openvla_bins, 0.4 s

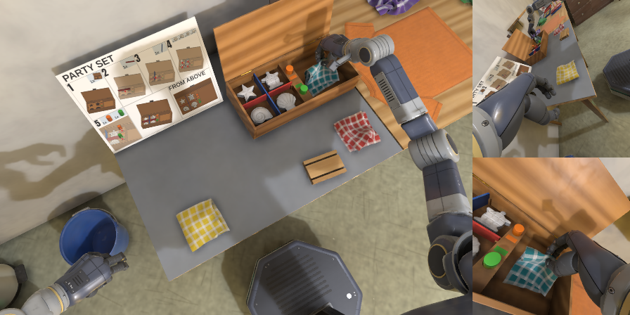R 292 -323 997, -3 24 97, -48 -86 19, 0, tips 16 42 122, 24 55 124, 6 55 124, -10 43 56, -22 42 51. L -299 282 725, 10 22 97, -69 72 -9, 29, tips 14 -25 124, 24 -69 125, 7 -69 125, -10 -40 66, -21 -39 59. Base. Camera 946, -1 -32 -95

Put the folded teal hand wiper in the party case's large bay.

125 125 135 131 126 129 0 128 128 128 128 128 128 128 128 128 128 128 128 128 128 128 128 128 128 128 128 128 77 128 128 128 128 128 128 128 128 128 128 128 128 128 128 128 128 128 128
